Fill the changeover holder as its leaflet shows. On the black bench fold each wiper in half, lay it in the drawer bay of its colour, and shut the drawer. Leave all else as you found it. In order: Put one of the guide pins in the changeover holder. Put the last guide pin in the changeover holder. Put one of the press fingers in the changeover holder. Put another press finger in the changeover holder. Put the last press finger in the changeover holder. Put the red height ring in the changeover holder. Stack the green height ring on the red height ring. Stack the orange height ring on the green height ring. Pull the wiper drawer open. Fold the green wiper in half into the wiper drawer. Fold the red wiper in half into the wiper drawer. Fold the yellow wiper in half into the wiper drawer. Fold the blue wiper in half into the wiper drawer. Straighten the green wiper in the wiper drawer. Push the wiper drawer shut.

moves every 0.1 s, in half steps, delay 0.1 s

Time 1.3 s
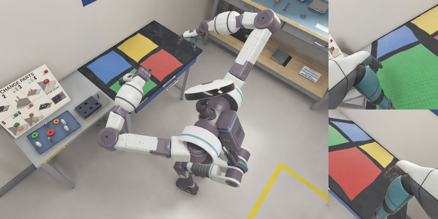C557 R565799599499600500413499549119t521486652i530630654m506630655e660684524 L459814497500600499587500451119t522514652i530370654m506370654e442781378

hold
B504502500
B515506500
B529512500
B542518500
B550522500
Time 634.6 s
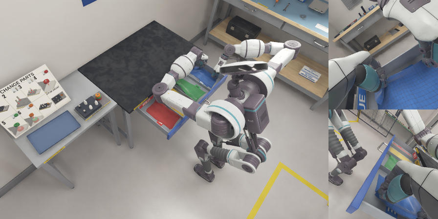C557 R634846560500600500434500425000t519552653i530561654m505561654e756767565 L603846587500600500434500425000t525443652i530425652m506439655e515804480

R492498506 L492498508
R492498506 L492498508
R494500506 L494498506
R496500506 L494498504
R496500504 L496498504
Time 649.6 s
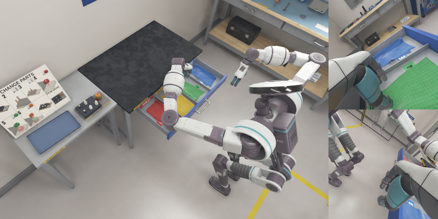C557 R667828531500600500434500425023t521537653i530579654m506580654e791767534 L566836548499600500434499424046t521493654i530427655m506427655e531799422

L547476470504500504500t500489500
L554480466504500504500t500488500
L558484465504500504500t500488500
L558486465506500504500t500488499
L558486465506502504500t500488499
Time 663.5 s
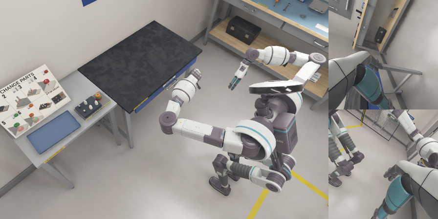C557 R667828531500600500434500425119t522487652i530630653m506630654e791767534 L575845552460585535434500425119t521512652i530373654m506371654e526795415

L512480460496500496500t500501500
L508478458496500496500
L506476456496500496500
L506474454496500496500
L504474452494500496500e485478467
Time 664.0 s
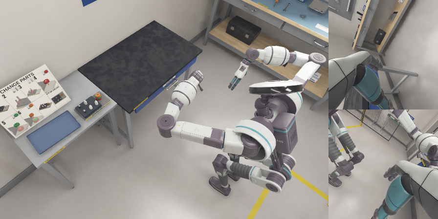C557 R667828531500600500434500425119t522486652i530630653m506630654e791767534 L578839541463587533434500425119t521514652i530370653m506370655e523793408

L502474450494500494500e486474465
L500472452
L498474450494500496500
L498472452494500494500
L496472454494500494500
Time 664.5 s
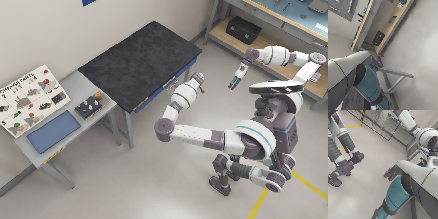C557 R667828531500600500434500425119t522486652i530630653m506630654e791767534 L578832528466590529434500425119t521514652i530370653m506370655e519787399

L496474456
L496476456496500496500
L496476458494498496500
L496476460494500496500
L496478464496500496500
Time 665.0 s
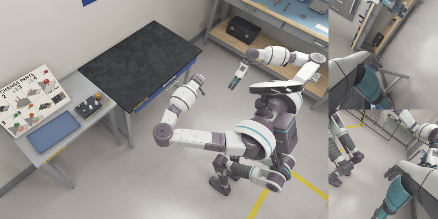C557 R667828531500600500434500425119t522486652i530630653m506630654e791767534 L577825516470592526434500424119t521514652i530370653m506370655e517784388

L496480466496500496500e493480468
L493480468
L495482470496500498500
L495484470496500496500
L495482472
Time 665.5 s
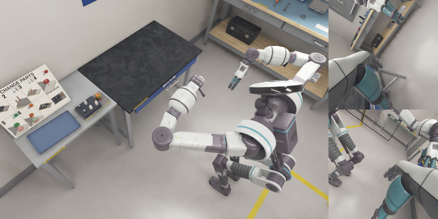C557 R667828531500600500434500425119t522486652i530630653m506630654e791767534 L576820507472593524434500425119t521514652i530370653m506370655e515779380

L495484474498500498500
L497490484
hold
hold
hold
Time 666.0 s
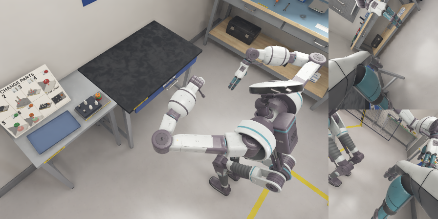C557 R667828531500600500434500425119t522486652i530630653m506630654e791767534 L575817503474594523434500425119t521514652i530370653m506370655e515778375

hold
hold
hold
hold
hold
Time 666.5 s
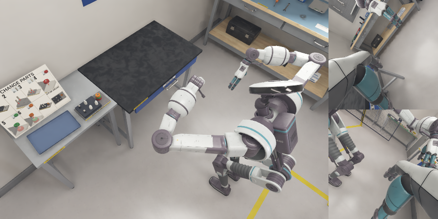C557 R667828531500600500434500425119t522486652i530630653m506630654e791767534 L575818503474594523434500425119t521514652i530370653m506370655e515778375

hold
hold
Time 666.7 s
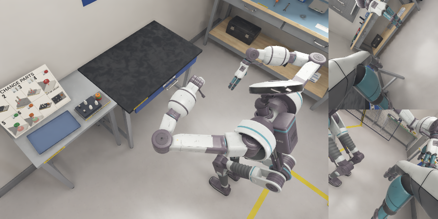C557 R667828531500600500434500425119t522486652i530630653m506630654e791767534 L575818503474594523434500425119t521514652i530370653m506370655e515778375

hold
hold
hold
hold
hold
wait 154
done
